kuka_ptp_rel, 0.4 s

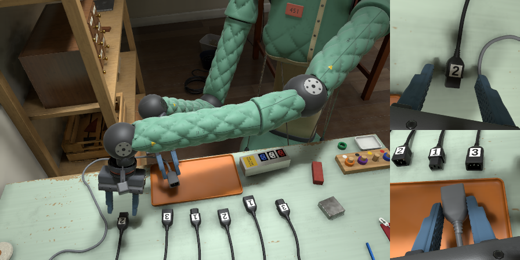R joints 26 7 2 106 -138 88 -33, 862 -196 52, 57 57 -59, 72 -70 1, 30. L joints 78 -11 -69 39 49 -81 -106, 1033 -244 75, 35 0 -94, 41 -90 15, 54. Torso joints 614. Camera 1317 168 799, -61 -36 -70, -46 89 -6

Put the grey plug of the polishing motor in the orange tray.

R: PTP_REL {A1 -2.17, A2 -0.48, A3 -0.35, A4 0.28, A5 -0.05, A6 -1.50, A7 -1.24}
R: GRIP(0.0)
L: PTP_REL {A1 1.45, A2 4.04, A3 -4.58, A4 9.06, A5 -5.77, A6 1.51, A7 -2.04}
